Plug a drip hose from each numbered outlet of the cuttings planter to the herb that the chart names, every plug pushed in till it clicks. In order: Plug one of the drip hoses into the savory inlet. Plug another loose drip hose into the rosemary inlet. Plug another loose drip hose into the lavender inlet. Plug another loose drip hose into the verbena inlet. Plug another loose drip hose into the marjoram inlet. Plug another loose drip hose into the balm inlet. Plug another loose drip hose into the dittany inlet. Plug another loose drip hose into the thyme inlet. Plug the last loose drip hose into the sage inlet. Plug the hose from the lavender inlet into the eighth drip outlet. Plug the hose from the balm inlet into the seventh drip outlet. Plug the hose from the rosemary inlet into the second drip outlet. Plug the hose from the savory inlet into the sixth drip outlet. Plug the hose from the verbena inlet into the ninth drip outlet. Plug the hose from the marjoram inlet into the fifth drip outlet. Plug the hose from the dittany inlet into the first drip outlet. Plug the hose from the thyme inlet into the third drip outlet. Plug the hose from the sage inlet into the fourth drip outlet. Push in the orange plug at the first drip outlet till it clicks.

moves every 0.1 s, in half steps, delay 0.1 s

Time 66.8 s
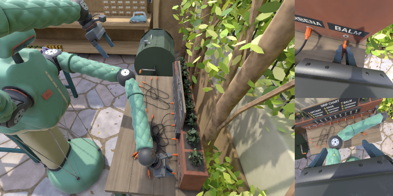C543 R451598438550587496493500400110e378533325 L533730339561579496492501400013e462653458

L520496501
L517496500
L517494500499500503500
L519494499
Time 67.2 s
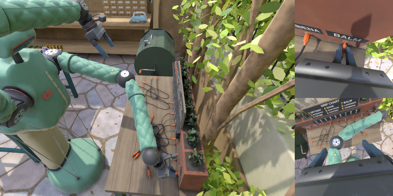C543 R451598438550586496493500400110e378533325 L537730339560580496493500400013e461654457

L519494499
L519496499
L515496499498500494500
L509496501498500490500
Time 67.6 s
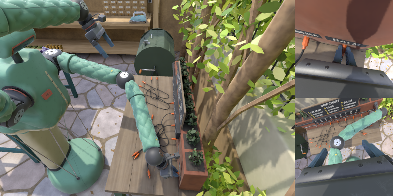C543 R451598438550586496493500400110e378533325 L539730339558581496493500400013e461655456

L509498501497502486500
L509496501498502488500
hold
hold
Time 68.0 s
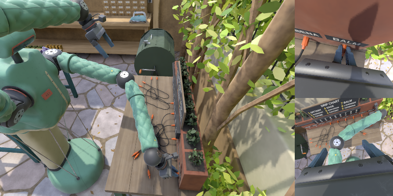C543 R451598438550587496493500400110e378533325 L539730339562578495493500400013e461655456

L504496500
L501496502499500496513
hold
L499496503
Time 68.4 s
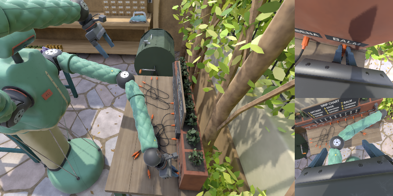C543 R452598438550587496493500400110e378533325 L540730339562578496493500400026e461655457

Le496502489
L493492503
L482478503
L470466511499504498500
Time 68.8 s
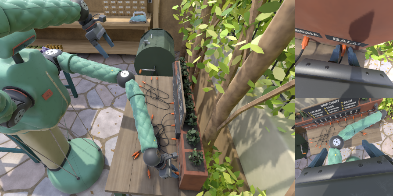C543 R451598438550587496493500400110e378533325 L538730339563578495493500400026e462653457

L457466539499520498500
Re514510497 L446474573500538500500e531466619
Re512510498 L441486601500552500500e530454651
L443494611500560500500e520462663
